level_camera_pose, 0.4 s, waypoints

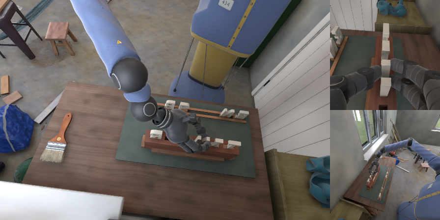R 186 584 186, 79 60 -13, -15 -3 -99, 9, tips 0 -16 176, 15 16 177, -15 15 178. Base. Camera 736, 8 89 45, 100 -8 0
R546646296579560487485497401009t500500500i500500500m500500500 B500500500

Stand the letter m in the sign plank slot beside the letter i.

R546647296579560487485497401000t500515494i500488495m500489496
